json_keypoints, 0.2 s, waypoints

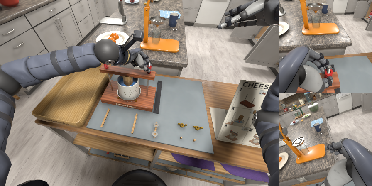R 587 -272 439, 44 69 -58, 85 -53 0, 96, tips 15 -12 123, 21 106 124, 4 106 125, -13 107 122, -28 104 102. L 557 -20 254, 2 -62 -78, -100 0 -2, 13, tips 15 -31 124, 24 -59 125, 6 -58 125, -10 -42 56, -22 -42 51. Base. Head 2 51. Camera 127 3 598, 63 2 -77, 4 -100 0
{"right": {"points": [534.6, -354.9, 508.4, 538.1, -241.1, 439.2, 636.2, -303.1, 439.4], "thumb": [14.9, -12.1, 123.1], "index": [21.1, 105.7, 124.2], "middle": [4.0, 106.3, 125.3], "ring": [-12.5, 106.7, 121.6], "little": [-28.1, 104.4, 102.2]}, "left": {"points": [554.7, 54.7, 348.4, 540.6, -19.8, 254.1, 573.1, -19.8, 254.8], "thumb": [15.3, -30.8, 124.0], "index": [23.7, -59.0, 125.1], "middle": [6.1, -57.7, 125.2], "ring": [-10.0, -42.3, 56.1], "little": [-21.8, -41.6, 50.9]}, "base": [0.0, 0.0, 0.000], "head": [0.038, 0.884]}

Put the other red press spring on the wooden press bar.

{"right": {"points": [534.6, -354.9, 508.6, 538.1, -241.0, 439.3, 636.1, -303.0, 439.6], "thumb": [14.9, -12.0, 123.1]}, "left": {"points": [554.6, 54.7, 343.4, 546.6, -19.8, 249.2, 567.0, -19.8, 249.7], "thumb": [16.3, -41.0, 121.2], "index": [22.7, -53.7, 123.4], "middle": [6.1, -53.7, 124.2], "ring": [-10.0, -43.3, 56.1], "little": [-21.3, -41.3, 51.0]}, "head": [0.039, 0.883]}
